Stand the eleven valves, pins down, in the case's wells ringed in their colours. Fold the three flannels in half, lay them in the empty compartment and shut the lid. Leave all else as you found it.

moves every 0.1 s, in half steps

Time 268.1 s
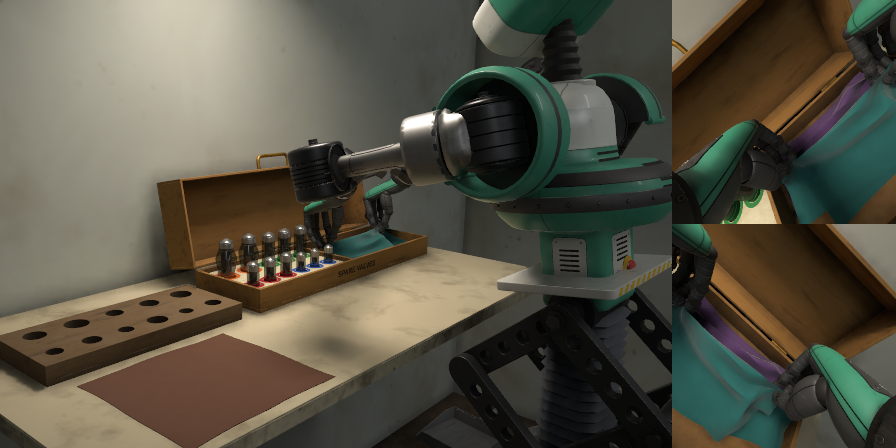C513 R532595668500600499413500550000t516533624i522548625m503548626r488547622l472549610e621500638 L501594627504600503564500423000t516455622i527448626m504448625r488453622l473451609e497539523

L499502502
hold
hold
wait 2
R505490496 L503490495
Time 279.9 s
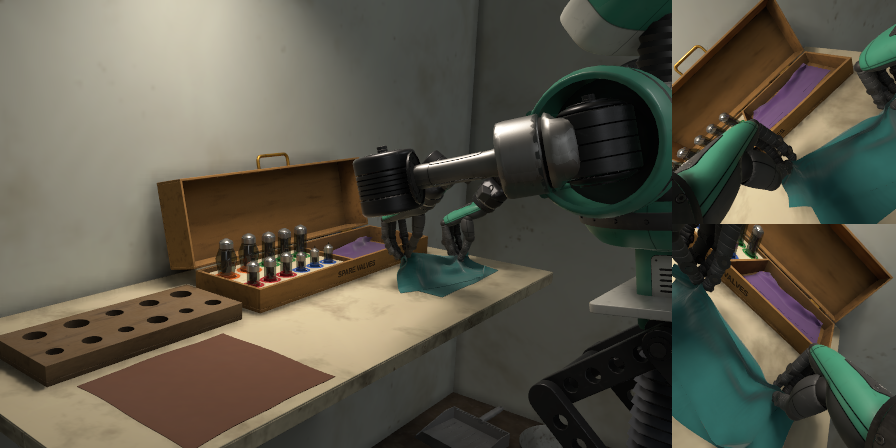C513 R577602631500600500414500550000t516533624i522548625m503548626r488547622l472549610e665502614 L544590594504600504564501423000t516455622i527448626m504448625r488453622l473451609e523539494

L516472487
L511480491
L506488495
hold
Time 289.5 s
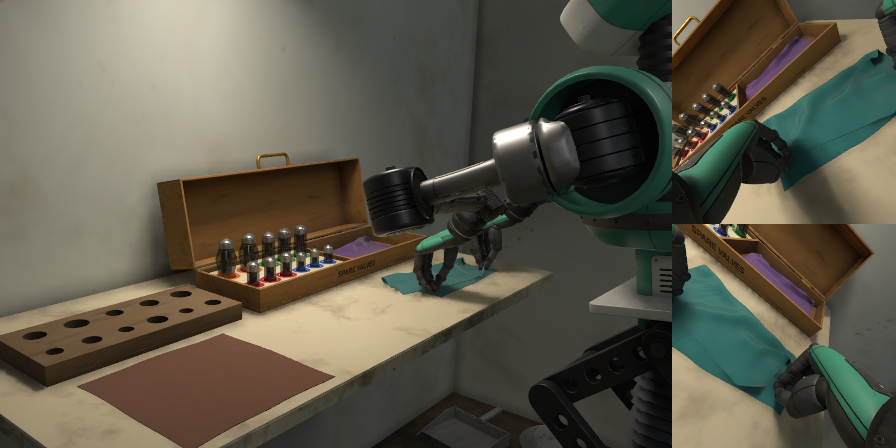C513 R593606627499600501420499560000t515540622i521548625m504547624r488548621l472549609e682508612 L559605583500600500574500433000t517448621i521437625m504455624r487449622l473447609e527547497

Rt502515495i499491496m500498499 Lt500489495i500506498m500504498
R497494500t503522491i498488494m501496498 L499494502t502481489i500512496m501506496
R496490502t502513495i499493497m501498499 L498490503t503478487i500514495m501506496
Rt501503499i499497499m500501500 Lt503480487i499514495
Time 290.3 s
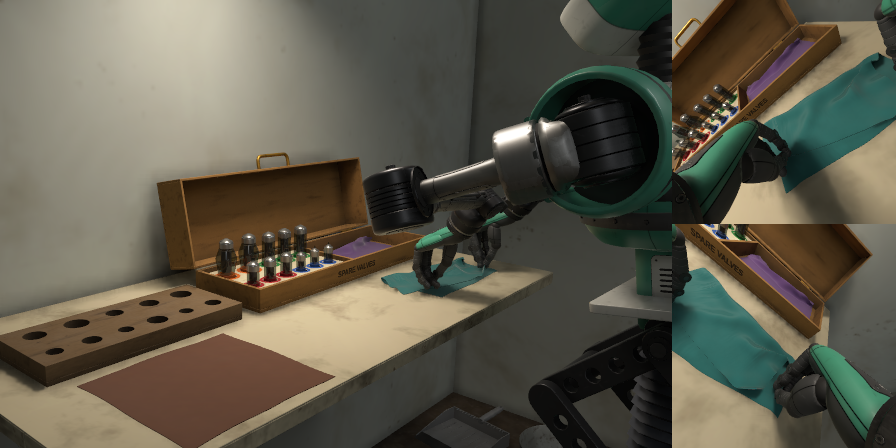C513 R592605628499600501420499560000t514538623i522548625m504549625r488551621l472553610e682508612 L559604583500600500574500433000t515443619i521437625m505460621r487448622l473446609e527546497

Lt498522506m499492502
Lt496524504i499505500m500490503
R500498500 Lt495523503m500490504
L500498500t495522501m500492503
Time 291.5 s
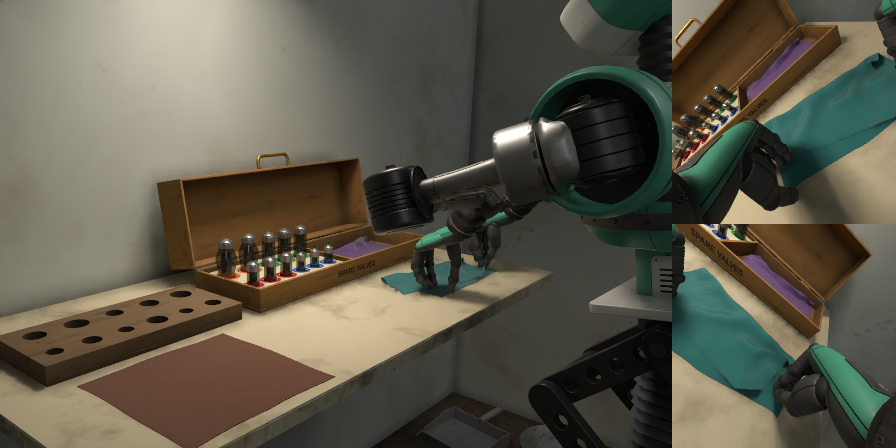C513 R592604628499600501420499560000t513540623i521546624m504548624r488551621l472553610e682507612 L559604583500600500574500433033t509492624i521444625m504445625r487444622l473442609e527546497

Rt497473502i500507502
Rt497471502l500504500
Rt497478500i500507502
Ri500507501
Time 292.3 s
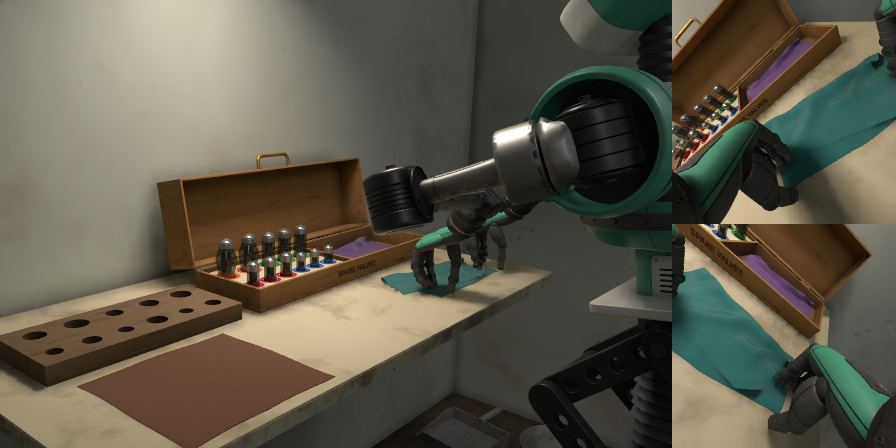C513 R592604628499600501420499560039t509504624i521559628m504556625r488556621l472558610e682507612 L559604583500600500574500433033t509492624i521444625m504445625r487444622l473442609e527546497

Ri500507501
hold
Ri500507501
Ri501506501
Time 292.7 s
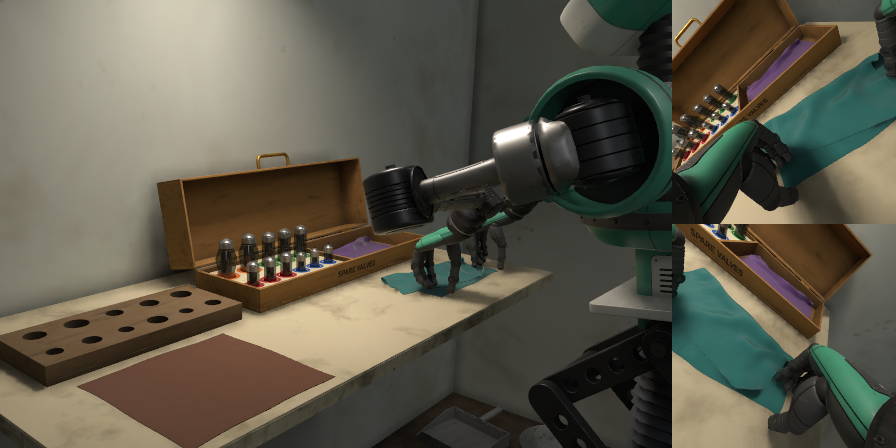C513 R592604628499600501420499560041t509504624i521563629m504556625r488556621l472558610e682507612 L559604583500600500574500433033t509492624i521444625m504445625r487444622l473442609e527546497

R497500500 L499500502
R492498504i500502500 L494500505
R488498506 L491500509
R487498508i500497499 L490500510
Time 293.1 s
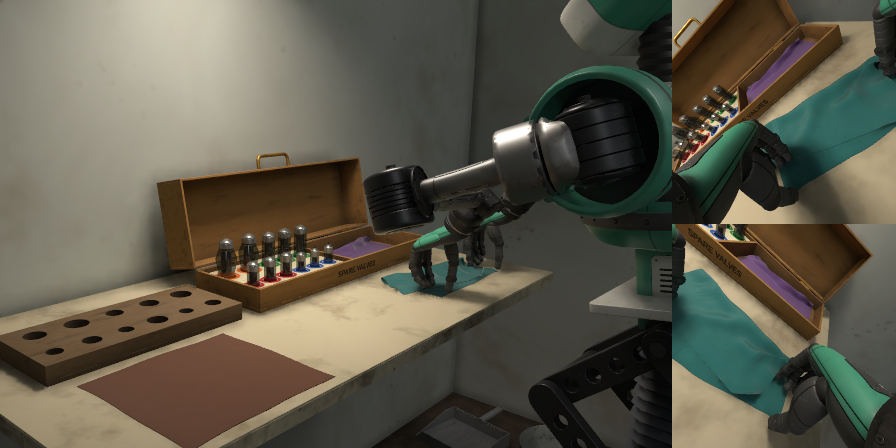C513 R591604629499600501420499560042t509503624i522566629m504556625r488556621l472558610e680507612 L557604585500600500574500433033t509492624i521444625m504445625r487444622l473442609e528546497

R488498506i500495499 L490500510
R488496506i500494498 L493498510502500501500
R492496504i499494498 L495498507
Ri499495498
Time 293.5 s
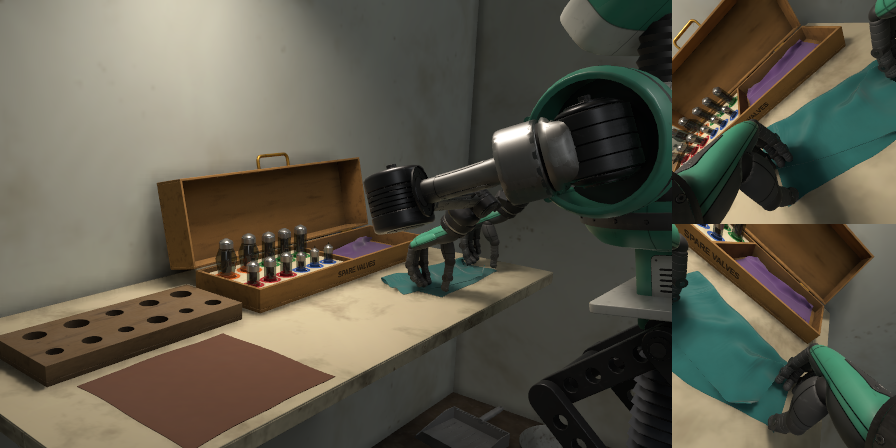C513 R588604630499600501420499560039t509503624i521558626m504556625r488556621l472558610e677506613 L556604586500600500574501433033t509492624i521444625m504445625r487444622l473442609e528546498

Ri500496499
Ri500498499
R500500500
R500502500 L500502500
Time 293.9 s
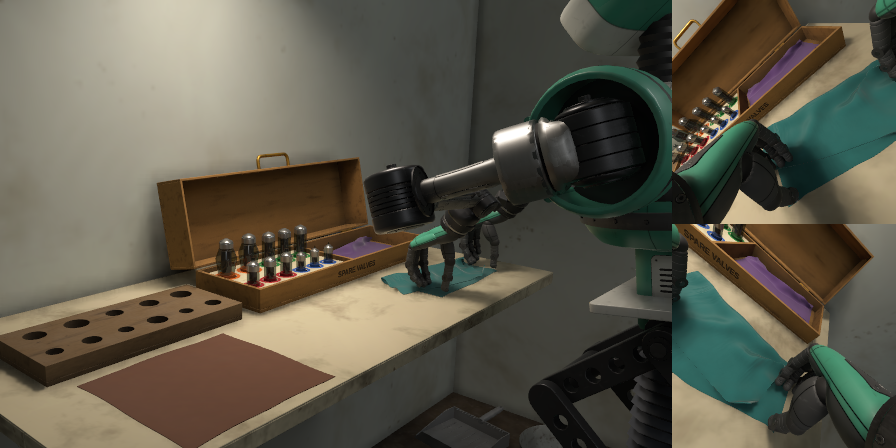C513 R588604630499600501420499560037t509503624i521556625m504556625r488556621l472558610e677506613 L556604586499600500574501433033t509492624i521444625m504445625r487444622l473442609e528546498

R500504500 L500504500
R500506500500500503500 L501506498502500501500
R500508500 L501506498
R501508498 L501506498502500501500
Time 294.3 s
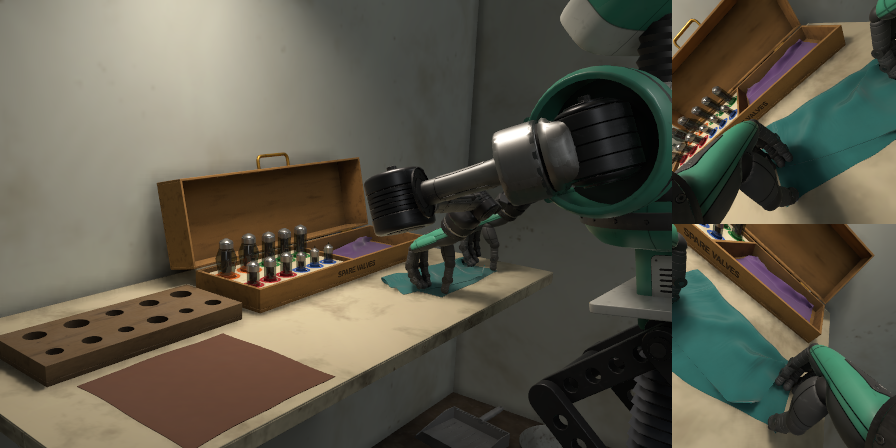C513 R589606630498600501420498560037t509503624i521556625m504556625r488556621l472558610e678507613 L556605586499600501574502433033t509492624i521444625m504445625r487444622l473442609e528547497

R500506500502500501500 L500506500500500503500
R500506500
L501506498
Rt500501500 L500506500500500500500
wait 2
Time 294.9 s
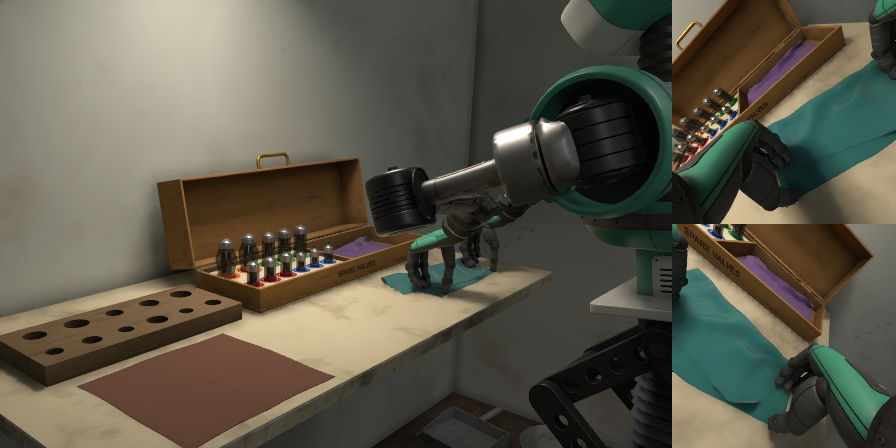C513 R588606630498600502420497560037t509503624i521556625m504556625r488556621l472558610e677508613 L556605586497600502574503433033t509492624i521445625m504445625r487444622l473442609e528547498

Rt504524500
Rt504525500
Rt504524500
hold
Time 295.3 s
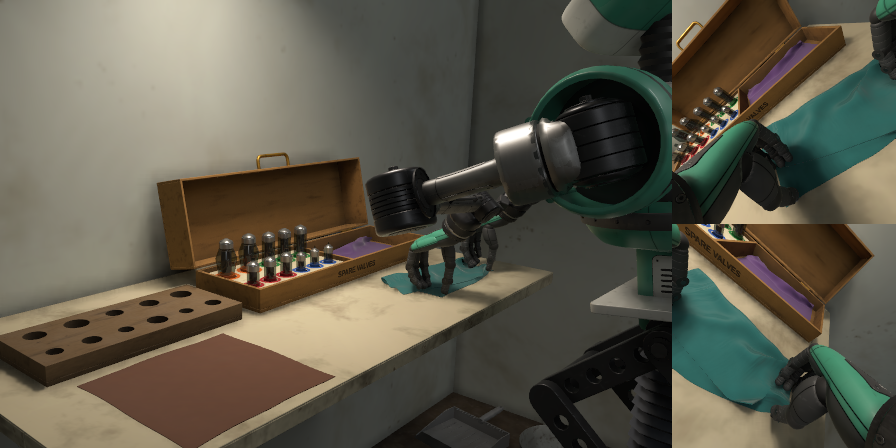C513 R589606630498600502420498560024t510517625i521556625m504556625r488556621l472558610e677508613 L556605586497600502574503433033t509492624i521444625m504445625r487444622l473442609e528547498

L500506500
hold
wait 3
Lt503480501
hold
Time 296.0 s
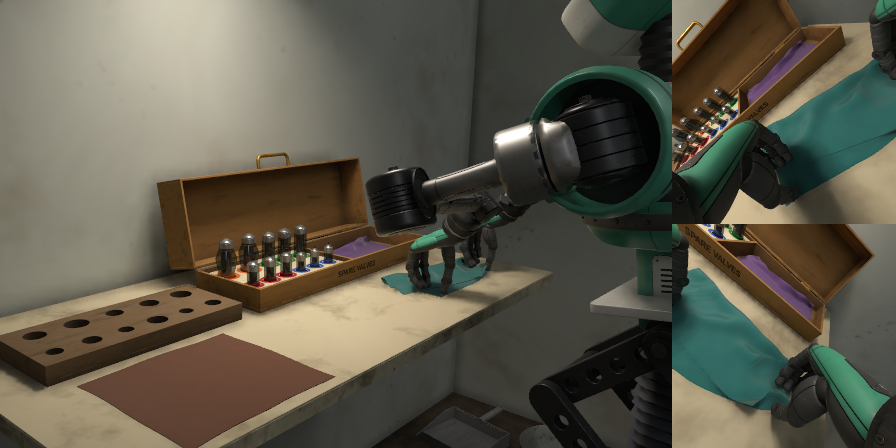C513 R589606630498600501420498560021t511519625i521556625m504556625r488556621l472558610e677508613 L556605586498600502574503433028t509487625i521444625m504445625r487444622l473442609e528547498

Lt503479500
Lt505476498
Lt506474496
Lt508473494
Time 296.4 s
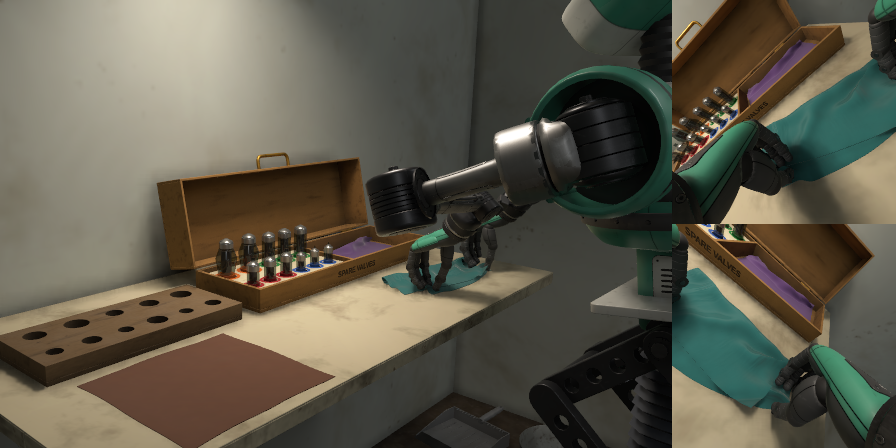C513 R589606630498600502420498560021t511520625i521556625m504556625r488556621l472558610e677508613 L556605586498600502574503433003t514463624i521445625m504445625r487444622l473442609e528547498

Lt505481494
Lt500498499
Lt498504501
Lt498506501
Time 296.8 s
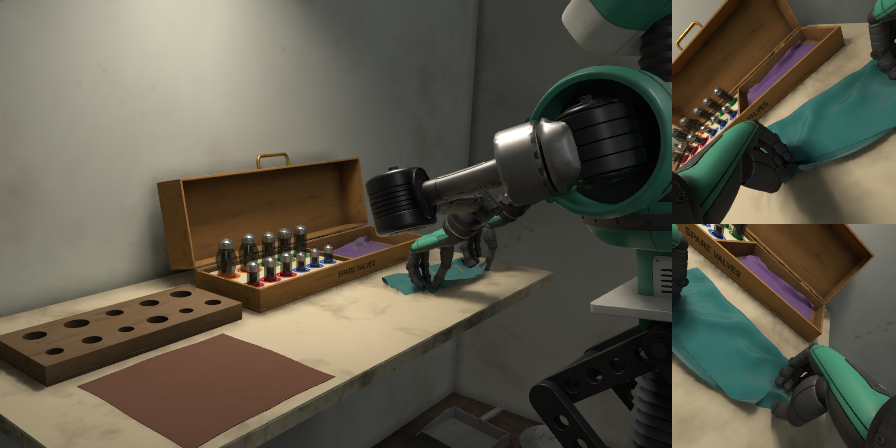C513 R589606630498600502420498560021t511520625i521556625m504556625r488556621l472558610e677508613 L556605586498600502574503433003t514462623i521444625m504445625r487444622l473442609e528547498

hold
hold
hold
Rt503517499
Rt503519498
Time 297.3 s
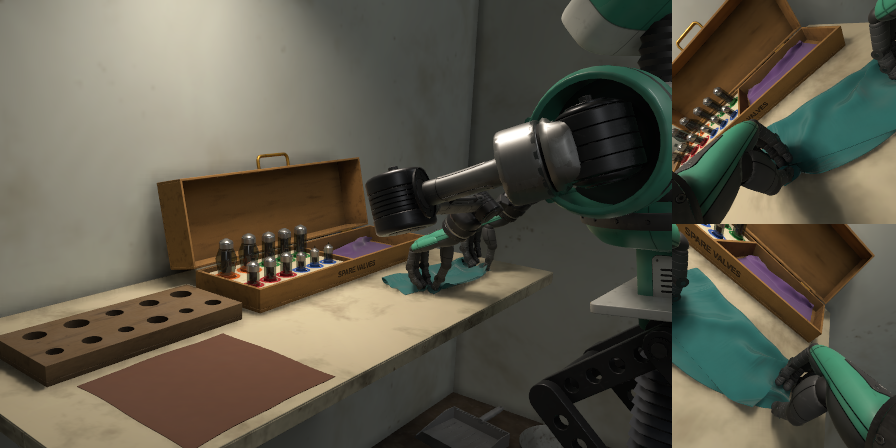C513 R589606630498600502420498560020t511521625i521556625m504556625r488556621l472558610e677508613 L556605586497600502574503433005t513465624i521445625m504445625r487444622l473442609e528547498

Rt503520498
Rt503518497
Rt503515497
Rt503515497
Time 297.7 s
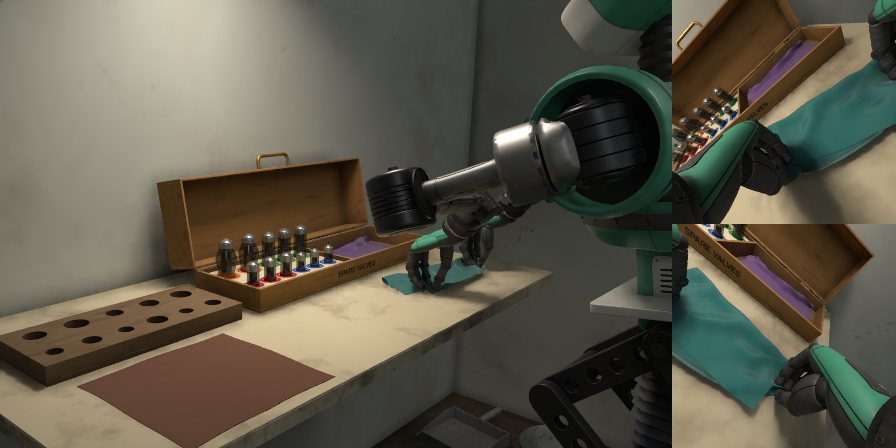C513 R589606630498600502420497560002t513539624i521556625m504556625r488556621l472558610e677508613 L556605586497600502574503433005t513465624i521445625m504445625r487444622l473442609e528547498

hold
Rt502506498
Rt501503499
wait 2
Lt500494500
hold
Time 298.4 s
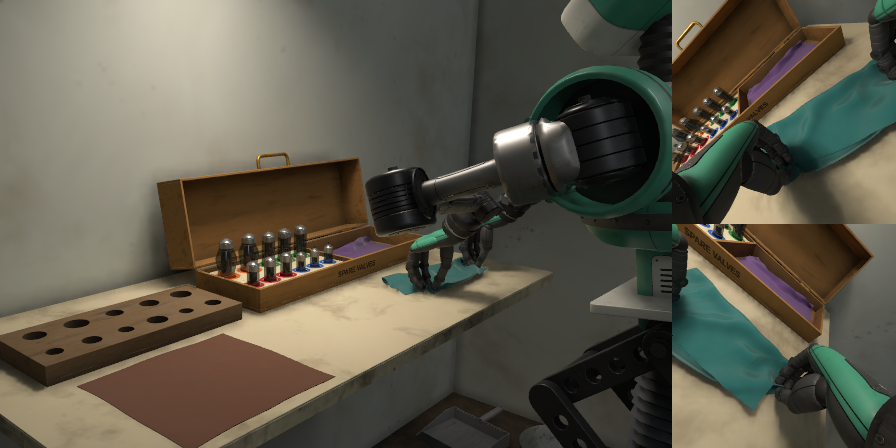C513 R588606630498600502420497560001t514540624i521556625m504556625r488556621l472558610e678508613 L556605586497600502574503433004t513464624i521445625m504445625r487444622l473442609e528547498

hold
hold
hold
Lt500496499
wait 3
Rt501504500i500495500m500496500r500496500l500494500 Lt502499500i500504500m500505500r500505500l500505500
R500502500 L497504500
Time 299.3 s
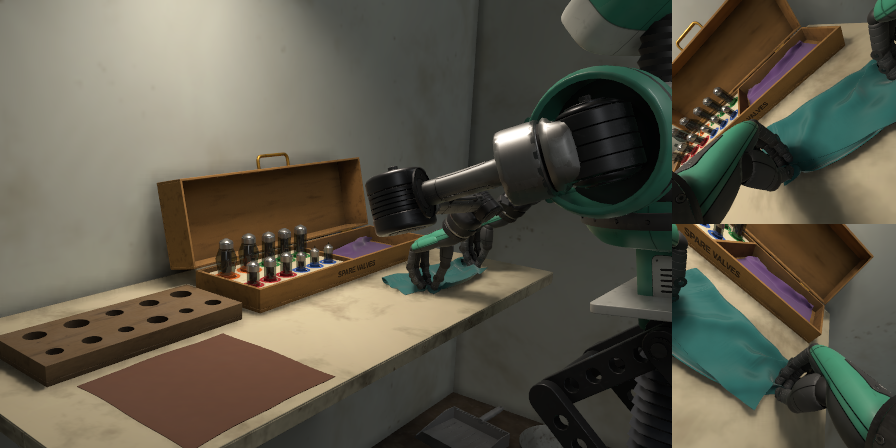C513 R588606630498600502420497560001t514540624i521556626m504556625r488555621l472557610e678508613 L556605586498600502574503433003t513463625i521445625m504445625r487445622l472443610e528547498

Rt501505500i500494500m500495500r500496500l501494500 Li500505500m500505500r500506500l500506500
R502502501t501507500i500498499m500495500r500495500l501495499 L498504499i500505500m500500499r500506500l500506500
Rt501502499i500498499m500494500 Li500505499
R503502500t501505498i500496498m500498499r500496500 L501502498t501493498i500502499m500503499
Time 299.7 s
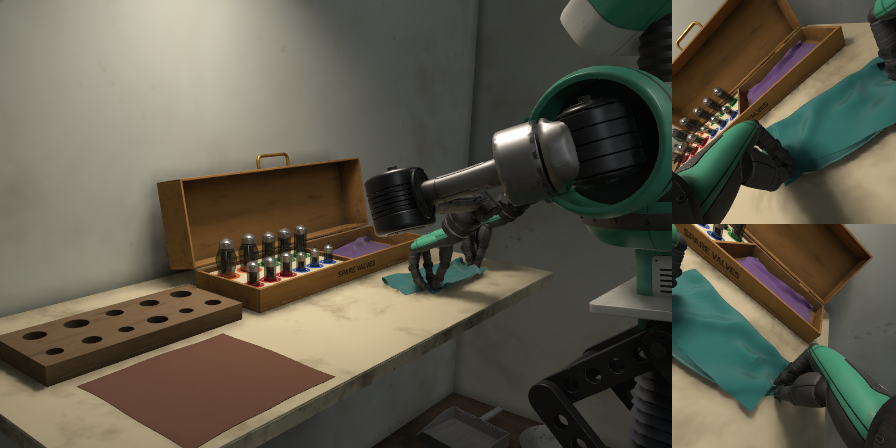C513 R588605630497600502420497560000t514539626i521553626m503551627r487548621l472549609e678508613 L556605586498600502574503433000t514464625i521451625m504446625r487453622l472451610e528547498

Rt502514496i499489497m501495498 Lt502487496i500504498m501505499
Rt502522493i499487495m501494497 L500502500t502481493i499507497m501506498
Rt503526491i498485494m501493496 Lt503478492i499508496m501507497
hold
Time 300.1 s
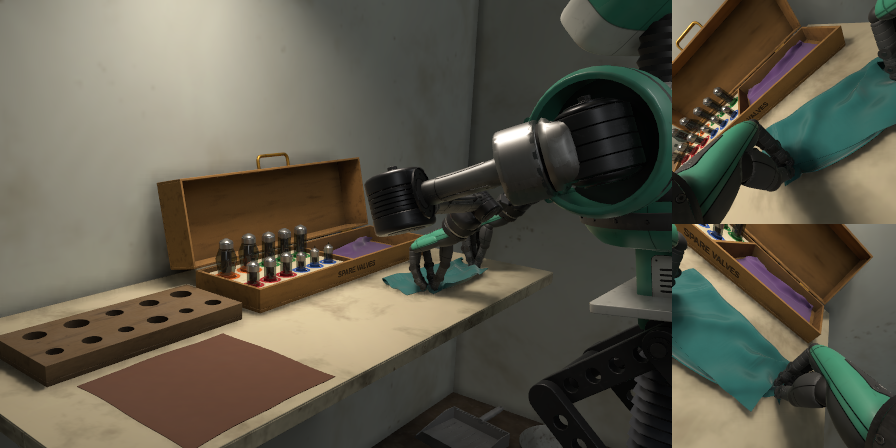C513 R589606630498600502420497560000t514541626i521553626m504552626r487547621l472549609e678508613 L556605586498600502574503433000t514464625i521452625m504448625r487454622l472451610e528547498

Lm500506498
hold
L500500500
R500496500m501492497 L497494500
R499488502 L497488500
R499480502 L497482500m501506497
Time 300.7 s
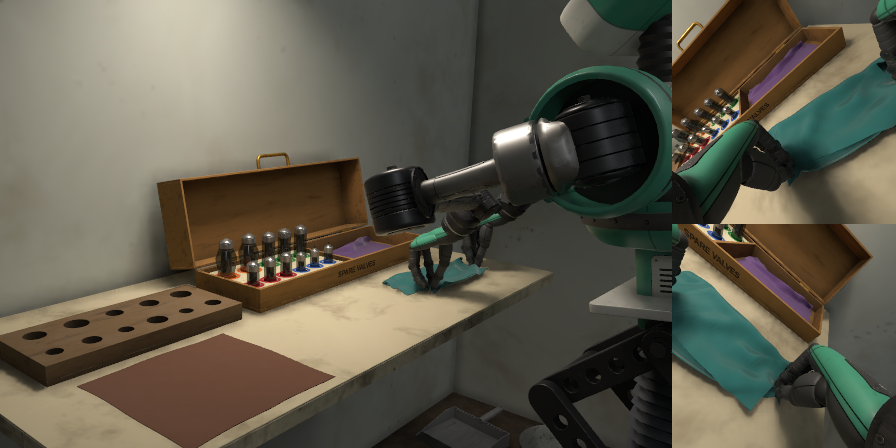C513 R589605630498600502420497560000t513541626i520553626m504552627r487547621l472549609e678507613 L556604587498600502574503433000t514464625i521452625m504450625r487454622l472451610e528546498

R499476502m500492496 L499478502
R500472500 L498472503
R499468502 L498466503m500504498e493480503
R499462502 L498464503
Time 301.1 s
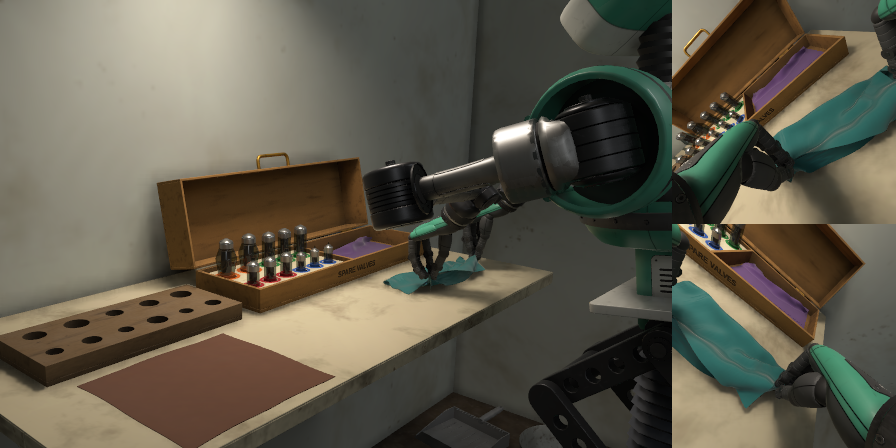C513 R588599630498600502420497560000t513541626i520553626m503551626r487547621l472549609e680505612 L555598587498600502574503433000t514461624i520455624m504450625r487454622l472451610e527544498

R499462502 L496462502
R499462502 L497462500
R499462502 L498462503
R499468502 L499470502
